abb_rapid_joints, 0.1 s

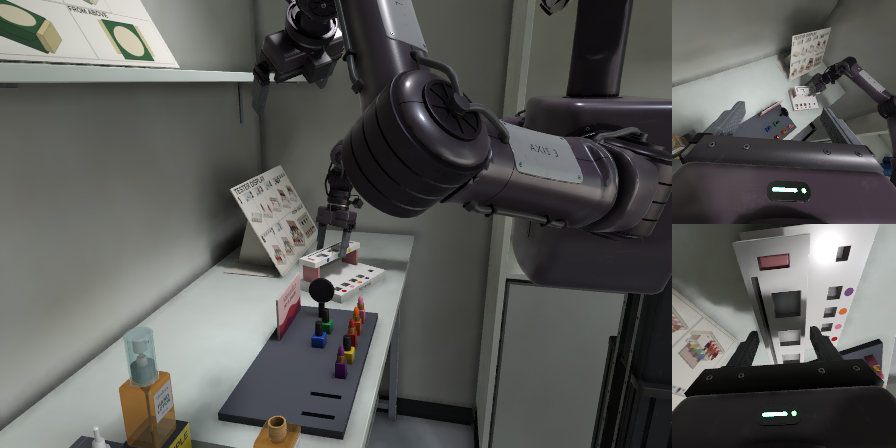R joints 88 55 -103 55 -70 21 28, 572 -444 92, 11 24 -97, -91 42 0, 74. L joints 104 45 -50 101 -83 14 -55, 510 67 544, 43 -65 -62, -63 -71 31, 110. Torso joints 764. Base. Camera 265 804 559, 22 -93 -29, -97 -23 0
T_ROB_R: MoveAbsJ [87.5,55.1,-103.0,55.2,-69.6,20.7,27.9], vmax, fine, tool0;
T_ROB_R: g_MoveTo 73.6;
T_ROB_L: MoveAbsJ [104.0,44.6,-50.4,101.3,-83.5,14.3,-55.0], vmax, fine, tool0;
T_ROB_L: g_MoveTo 110.0;
Set_torso [764.3];
Set_base [0.0,0.0,0.0];

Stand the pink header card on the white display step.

T_ROB_R: MoveAbsJ [87.8,55.3,-102.9,55.6,-70.0,20.5,28.0], vmax, fine, tool0;
Set_base [0.0,0.1,0.0];
